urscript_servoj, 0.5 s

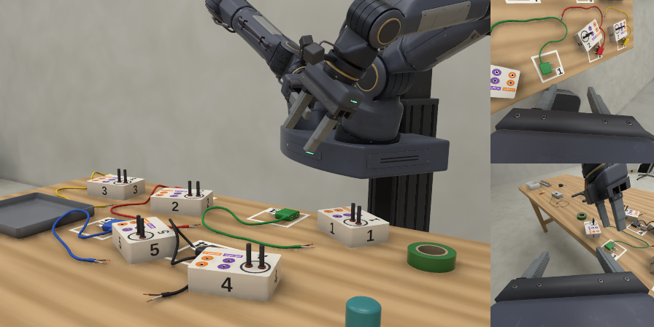R joints -22 61 43 110 21 -12 105, 270 305 171, -1 88 -47, 100 0 0, 92. L joints 103 44 88 102 145 -61 1, 390 420 145, 34 -42 -84, 16 -85 50, 60. Torso joints 493. Camera 785 1186 263, -35 -92 -20, -94 35 0
servoj([-0.3843, 1.0661, 0.7525, 1.9157, 0.3594, -0.2121, 1.8391]) # right
rq_move(41) # right
servoj([1.8012, 0.7653, 1.5385, 1.7762, 2.5320, -1.0675, 0.0211]) # left
rq_move(116) # left
set_torso([0.493])

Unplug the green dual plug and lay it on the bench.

servoj([-0.3830, 1.0711, 0.7528, 1.9157, 0.3560, -0.2158, 1.8379]) # right
servoj([1.8116, 0.7664, 1.5578, 1.7851, 2.5319, -1.0752, 0.0308]) # left
set_torso([0.494])
